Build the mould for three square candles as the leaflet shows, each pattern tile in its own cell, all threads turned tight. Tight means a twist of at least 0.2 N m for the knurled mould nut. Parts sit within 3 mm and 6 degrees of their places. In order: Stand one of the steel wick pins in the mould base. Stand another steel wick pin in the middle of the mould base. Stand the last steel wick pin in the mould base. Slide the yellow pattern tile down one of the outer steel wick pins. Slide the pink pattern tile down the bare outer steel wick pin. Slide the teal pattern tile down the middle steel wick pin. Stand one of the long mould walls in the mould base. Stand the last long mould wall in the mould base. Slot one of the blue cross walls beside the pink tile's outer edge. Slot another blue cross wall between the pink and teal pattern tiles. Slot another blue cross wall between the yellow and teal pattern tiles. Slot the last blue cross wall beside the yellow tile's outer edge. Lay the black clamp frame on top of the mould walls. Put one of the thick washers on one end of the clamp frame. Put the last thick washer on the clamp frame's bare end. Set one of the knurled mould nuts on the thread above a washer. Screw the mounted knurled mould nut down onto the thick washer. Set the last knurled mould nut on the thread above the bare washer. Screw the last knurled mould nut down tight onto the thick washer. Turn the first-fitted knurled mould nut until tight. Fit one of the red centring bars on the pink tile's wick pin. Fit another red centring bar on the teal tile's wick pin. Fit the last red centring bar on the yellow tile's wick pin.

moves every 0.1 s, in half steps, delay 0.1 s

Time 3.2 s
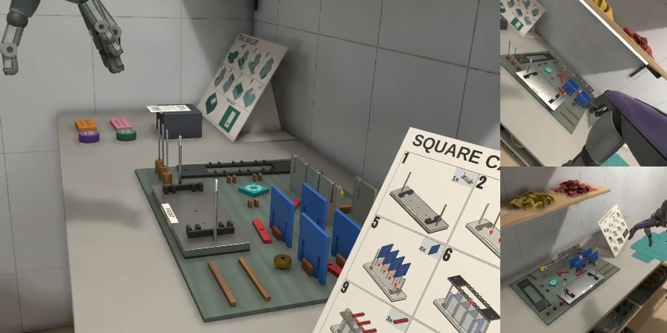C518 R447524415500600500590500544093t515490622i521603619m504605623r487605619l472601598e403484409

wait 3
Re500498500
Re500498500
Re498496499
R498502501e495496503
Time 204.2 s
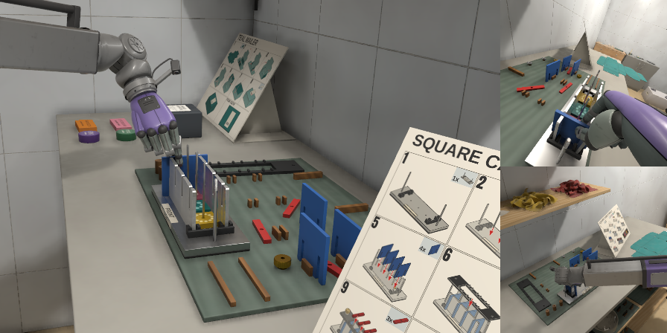C518 R469582505531595510533499406000t516545622i516561622m507534573r492529564l483530557e427531505

Rm500500499r499500500l500500501
Rt500499500i500499500m500500499r500500501l501500501
Ri500501500r501500500l501500500
Rt500495500i499504501m500500501l501500501
Rt499488499i499506500m500501503r499501506l500500503
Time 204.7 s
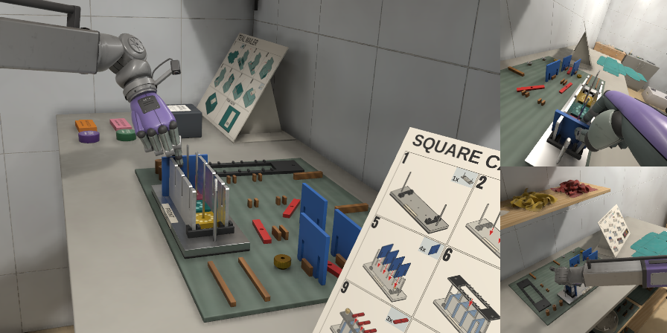C518 R469582505531595510533499406000t516542622i516564622m507535573r493529565l483530557e427531505

Rt499489500i499504501m500500507r499501507l500501508
Rt499493500i500501500m500501506r499501505l500500506
Ri500498500m500500508r500501503l500502509
Ri501497500m500501506r500501503
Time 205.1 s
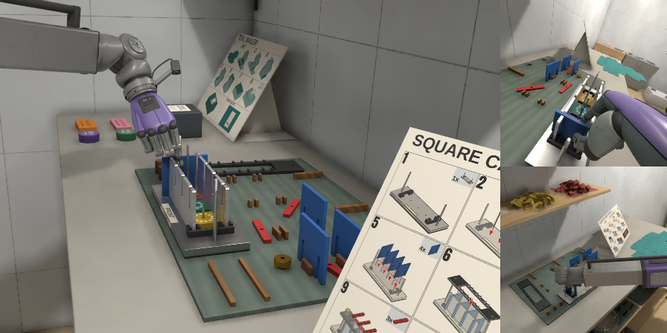C518 R469582505531595510533499406004t515532622i515567623m507535580r492530572l483531564e427531505

R499492498i500497500m499501506r500501503
R499484498r499501503l500501504
R499468498i500499500r500500502l500501502
R500448498r500500502l500500502
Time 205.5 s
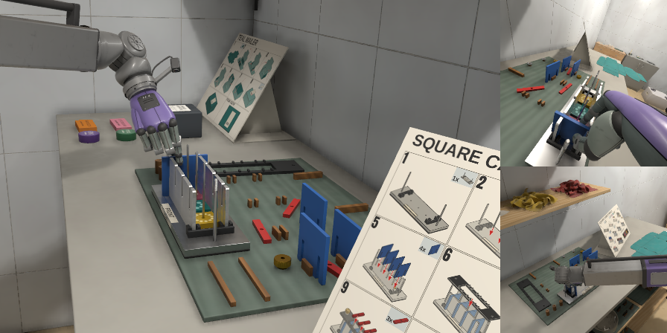C518 R469579505530595510533499406003t515532622i515564622m506536586r491531577l482532569e427529504

R500438498r500500501
R499444498
R499462498
R500482498
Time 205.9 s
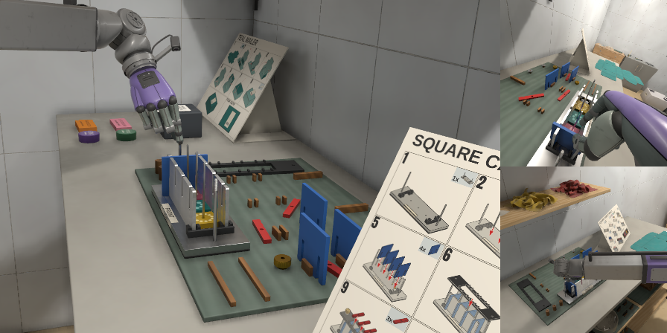C518 R469568505530595510533499406003t515532622i516564622m506536586r491531578l482532570e427520504

R500492498
hold
hold
hold
R506494493500496498500t500498500i500501500
